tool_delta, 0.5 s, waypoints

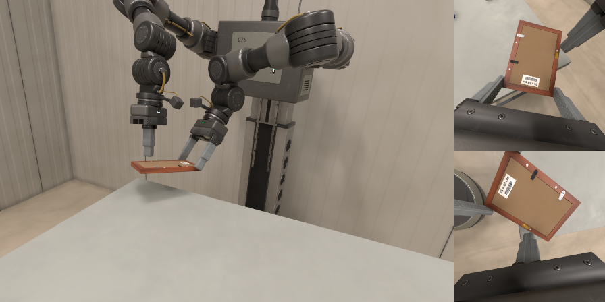R -188 248 637, 1 97 -23, -22 -22 -95, 0. L -76 265 637, -42 78 -46, -52 20 83, 99. Camera 1161, 3 34 94, 100 -8 0

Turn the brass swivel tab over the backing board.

R503502512500500491501 L500500500500500500490
